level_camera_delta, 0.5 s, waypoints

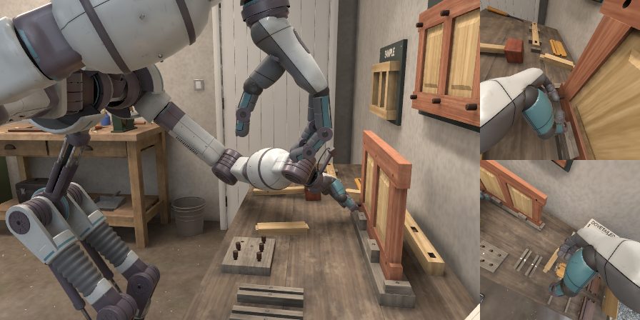R 46 88 544, -37 92 12, 91 39 -14, 70, tips 22 13 153, 33 103 155, 9 104 154. L 355 405 1057, 69 67 -26, -19 -18 -97, 11, tips 24 -35 133, 26 -81 134, 9 -54 93. Base. Camera 466, -1 22 98, 100 2 0

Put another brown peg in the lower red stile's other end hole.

R502501499500500500499t500500500i500500500m500500500 L480499504500501500501t500500500i499500502m500500499 B500500500
